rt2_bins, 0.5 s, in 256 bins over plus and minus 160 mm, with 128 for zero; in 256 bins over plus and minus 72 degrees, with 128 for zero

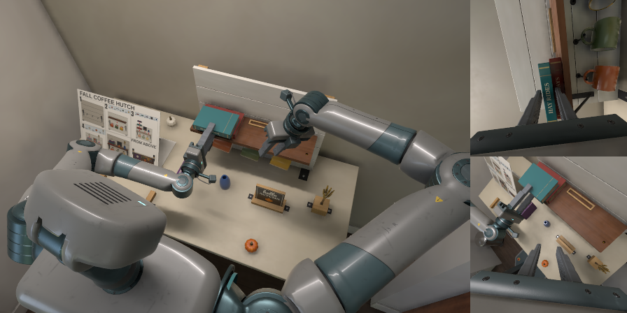R 560 -108 411, 4 35 -93, 58 -77 -27, 40. L 661 143 299, 100 0 0, 0 -1 -100, 35. Base. Camera 13 -217 1200, 52 22 -83, 36 -93 -2

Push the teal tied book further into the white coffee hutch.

0 128 128 128 128 128 128 175 115 128 130 128 128 128 184 128 128 128
